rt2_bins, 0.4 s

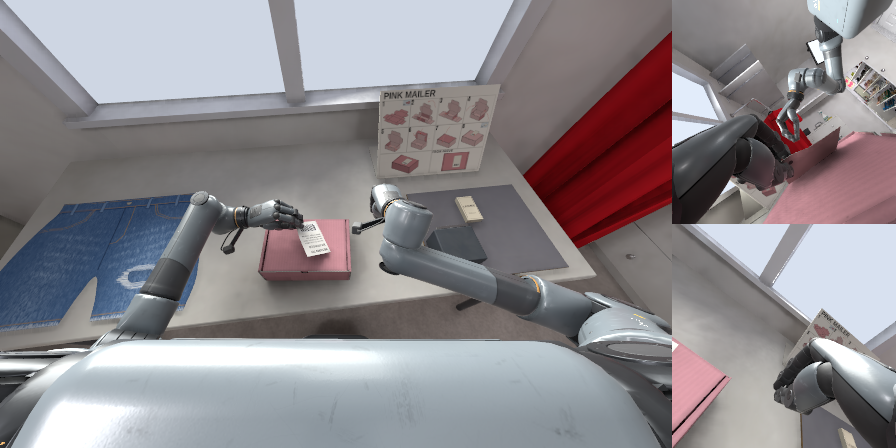R 475 -110 159, 21 0 -98, 98 2 21, 0, tips 16 41 123, 24 52 125, 6 50 124, -13 51 121. L 458 112 114, 5 -82 -57, -5 57 -82, 0, tips 17 -41 123, 24 -56 124, 6 -52 125, -14 -43 56. Base. Camera 119 0 668, 52 0 -85, 0 -100 0

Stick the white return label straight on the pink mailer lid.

0 128 128 128 128 128 128 254 128 128 128 128 128 128 128 128 128 128 128 128 124 128 128 128 128 128 255 128 128 128 128 128 128 128 128 128 128 128 128 133 128 128
